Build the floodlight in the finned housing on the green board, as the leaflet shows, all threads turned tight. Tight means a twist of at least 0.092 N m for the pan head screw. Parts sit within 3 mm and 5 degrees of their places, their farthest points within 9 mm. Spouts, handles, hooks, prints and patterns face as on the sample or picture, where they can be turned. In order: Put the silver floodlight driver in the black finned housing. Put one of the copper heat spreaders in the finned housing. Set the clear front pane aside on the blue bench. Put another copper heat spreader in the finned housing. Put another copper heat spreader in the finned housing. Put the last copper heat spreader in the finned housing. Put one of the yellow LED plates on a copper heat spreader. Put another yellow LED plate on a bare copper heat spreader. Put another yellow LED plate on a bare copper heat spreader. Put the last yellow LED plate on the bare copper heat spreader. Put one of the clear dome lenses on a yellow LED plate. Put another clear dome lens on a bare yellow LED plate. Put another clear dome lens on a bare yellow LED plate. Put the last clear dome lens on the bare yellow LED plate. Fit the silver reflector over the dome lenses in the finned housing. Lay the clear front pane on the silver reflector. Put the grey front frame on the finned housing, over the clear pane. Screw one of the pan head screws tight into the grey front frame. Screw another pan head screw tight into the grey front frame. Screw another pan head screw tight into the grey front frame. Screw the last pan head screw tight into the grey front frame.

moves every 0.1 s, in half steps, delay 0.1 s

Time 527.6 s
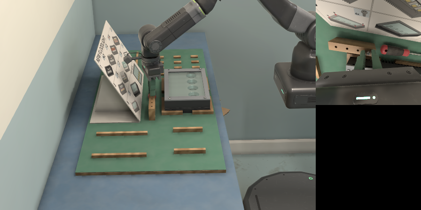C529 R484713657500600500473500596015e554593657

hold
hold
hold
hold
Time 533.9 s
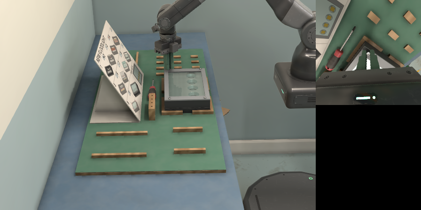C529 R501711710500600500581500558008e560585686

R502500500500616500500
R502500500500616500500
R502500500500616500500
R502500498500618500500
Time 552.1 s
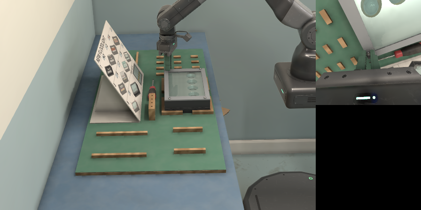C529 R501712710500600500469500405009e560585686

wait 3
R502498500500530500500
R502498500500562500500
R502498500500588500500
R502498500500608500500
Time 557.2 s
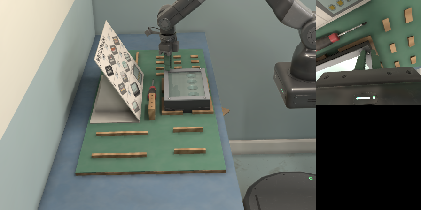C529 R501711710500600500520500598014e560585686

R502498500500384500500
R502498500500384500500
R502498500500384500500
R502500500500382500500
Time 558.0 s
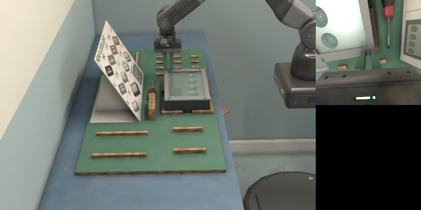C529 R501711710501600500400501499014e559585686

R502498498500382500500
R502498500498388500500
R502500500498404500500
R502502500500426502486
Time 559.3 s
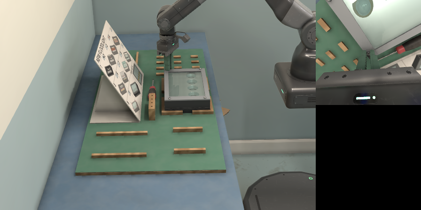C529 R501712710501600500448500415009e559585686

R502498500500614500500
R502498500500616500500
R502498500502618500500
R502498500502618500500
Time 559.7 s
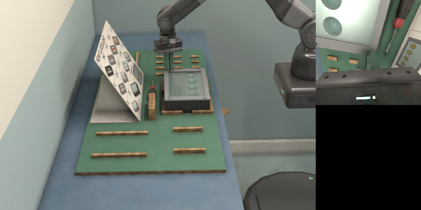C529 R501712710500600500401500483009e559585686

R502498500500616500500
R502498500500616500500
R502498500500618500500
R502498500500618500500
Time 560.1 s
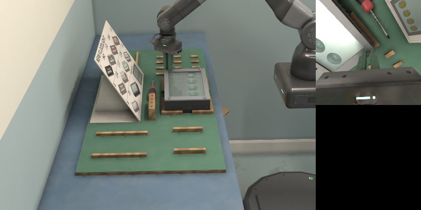C529 R501712710500600500425500566009e559585686

R502498500500616500500
R502498500500616500500
R502498500500618500500
R502496500500618500500
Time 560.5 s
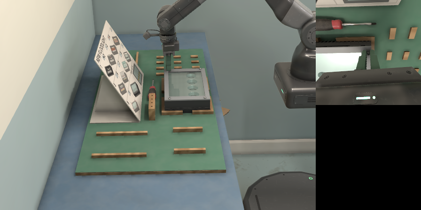C529 R501712710500600500505500600009e559585686

R502496500500616500500
R502496500502616500500
R502496500502616500500
R502496500500618500500
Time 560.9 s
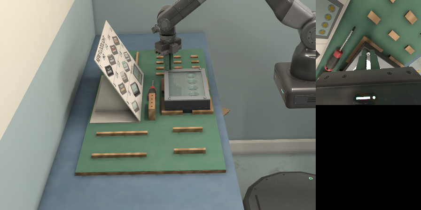C529 R501712710500600500581500559009e560585686

R502496500500618500500
R502496500500616500500
R502496500500616500500
R502496500500618500500
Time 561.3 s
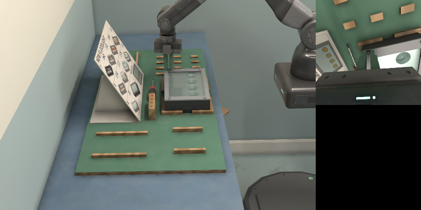C529 R501712710500600500597500474009e559585686

R502496500500618500500
R502496500500614500500
R502496500500598500500
R502496500500576500510
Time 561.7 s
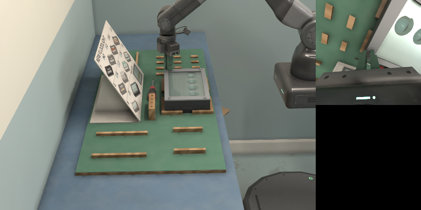C529 R501712710500600500541500409008e559585686

R502498500500542500506
R502498500502514500500
hold
hold
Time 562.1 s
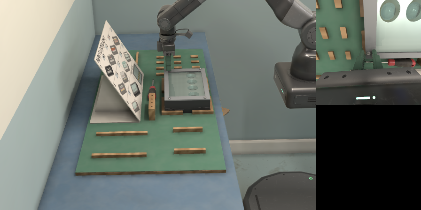C529 R501711710500600500507500400018e560585686

hold
R502498500500496500500
R502496500500474500500
R502496500500448500500
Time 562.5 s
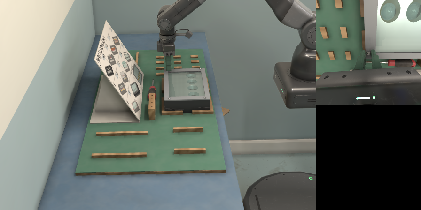C529 R501711710500600501510500401014e559585686

R502498500500422500500
R502498500500404500500
R502498500498398500500
R502498500498396500500
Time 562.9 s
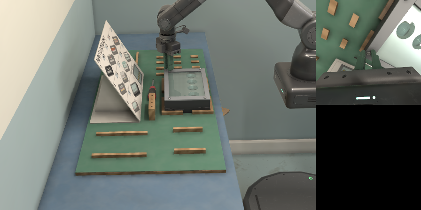C529 R501711710500600500567500426014e560585686

R502498500500396500500
R502498498500396500500
R502498498500396500500
R500500500500396500500
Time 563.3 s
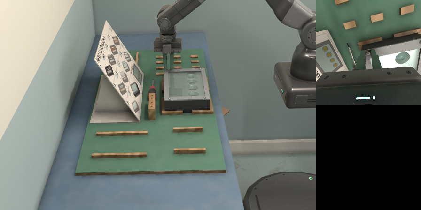C529 R501711710500600500600500496014e560585686

R502500500500396500500
R502498500500400500500
R502498500500414500500
R502500500500434500486
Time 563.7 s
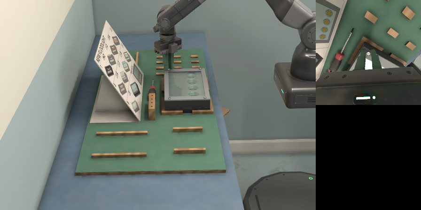C529 R501711710500600500575500566014e560585686

R502500500500462500500
hold
hold
hold
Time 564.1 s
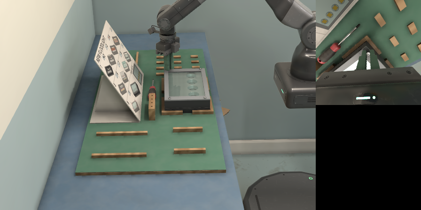C529 R501711710500600500557500582008e560585686

hold
R502500500500526500500
R502500500500556500500
R502500498500580500500
R502498498500594500500
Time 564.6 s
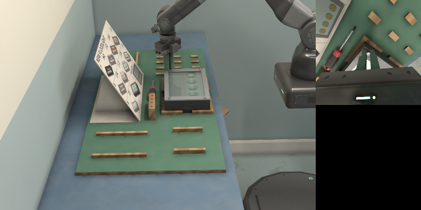C529 R501711710500600500577500563008e559585686

R502498498500600500500
R502498500500602502500
R500498500500602502500
R502498500500604500500
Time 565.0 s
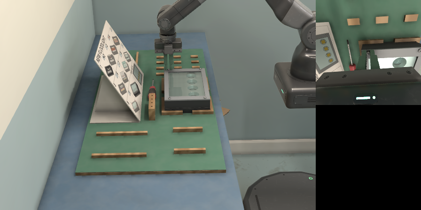C529 R501711710500600500600500494008e560585686

R502498500500604500500
R500498500500600500500
R500498500502586500500
R500498500502566500500
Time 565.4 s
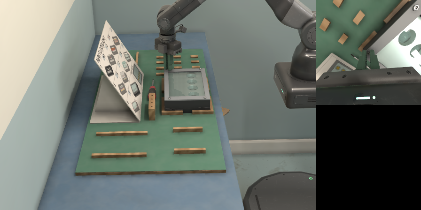C529 R501711710501600500568499427008e559585686

R500498500500538502500
hold
hold
R502498500500532500500
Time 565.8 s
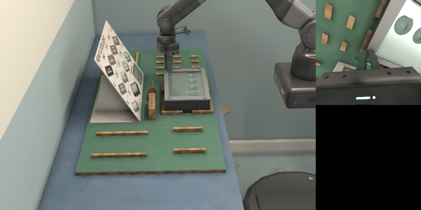C529 R501711710500600500549500413009e559585686

R502498500500560500500
R502498500500560500500
R502498500502548500510
R502498500502528500507
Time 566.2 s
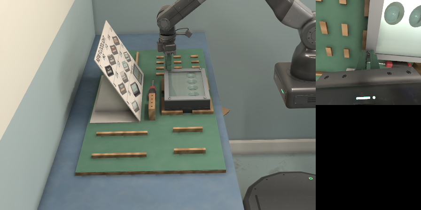C529 R501711710500600500514500401008e559585686

hold
hold
hold
R502500500
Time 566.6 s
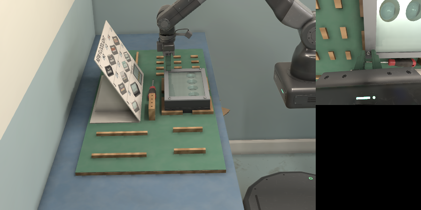C529 R501711710501600500506500400015e559585686

hold
hold
hold
R502476500
R506454501500500500510
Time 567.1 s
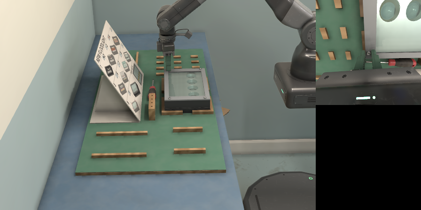C529 R501712710501600500506500400015e559585686

R523442516
R543440535500500500528
R560444552
R572456561500500500524
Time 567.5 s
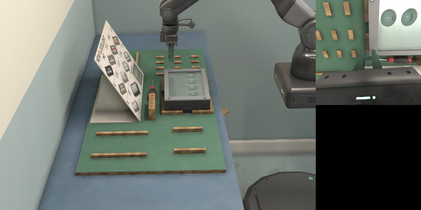C529 R505700714500600501506500400026e567578687

R562470550
R540480532
R519490513
hold
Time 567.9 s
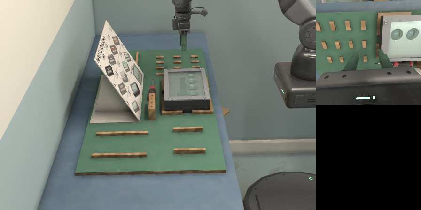C529 R518693725500600500506500400050e577571692

hold
hold
hold
hold
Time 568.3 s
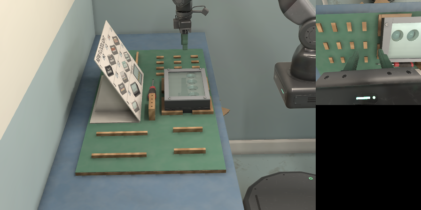C529 R518693725500600500506500400050e577571692

hold
hold
hold
hold
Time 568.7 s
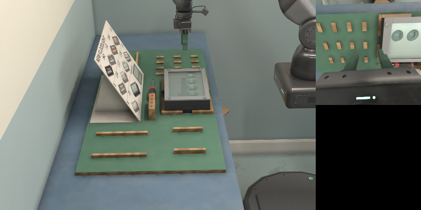C529 R518693725500600500506500400050e577571692

hold
hold
hold
hold
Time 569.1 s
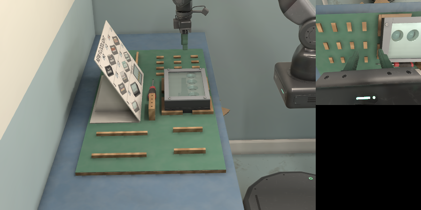C529 R518693725500600500506500400050e577571692

done
